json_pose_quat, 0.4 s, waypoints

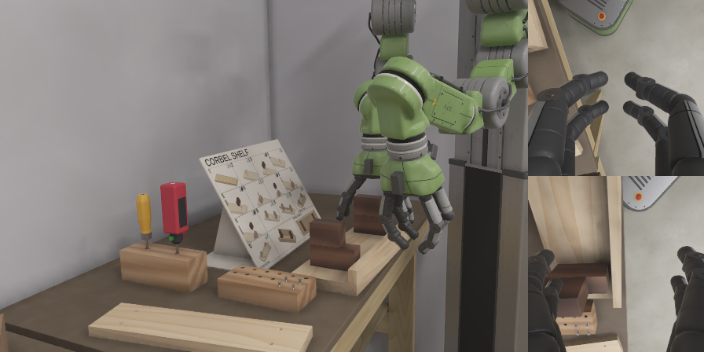R 302 96 131, 0 0 -100, -68 73 0, 126, tips 19 -74 146, 18 74 147, -18 74 147, -18 -74 146. L 375 368 168, -23 -13 -97, -50 87 0, 17, tips 19 16 147, 18 -17 147, -18 -16 146, -18 17 146. Base. Camera 838 1049 420, -28 -94 -17, -96 29 -4
{"right": {"position": [0.302, 0.096, 0.131], "rotation": [0.000, -0.367, 0.930, -0.002], "gripper": 0.126, "thumb": [0.019, -0.074, 0.146], "index": [0.018, 0.074, 0.147], "middle": [-0.018, 0.074, 0.147], "ring": [-0.018, -0.074, 0.146]}, "left": {"position": [0.375, 0.368, 0.168], "rotation": [0.128, 0.257, -0.957, 0.033], "gripper": 0.017, "thumb": [0.019, 0.016, 0.147], "index": [0.018, -0.017, 0.147], "middle": [-0.018, -0.016, 0.146], "ring": [-0.018, 0.017, 0.146]}, "base": [0.000, 0.000, 0.000]}

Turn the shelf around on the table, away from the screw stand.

{"right": {"thumb": [0.019, -0.073, 0.146], "index": [0.018, 0.075, 0.147], "ring": [-0.018, -0.075, 0.146]}, "left": {"position": [0.375, 0.369, 0.168], "rotation": [0.123, 0.257, -0.958, 0.032], "gripper": 0.016, "thumb": [0.019, 0.015, 0.146]}, "base": [0.000, 0.008, -0.016]}
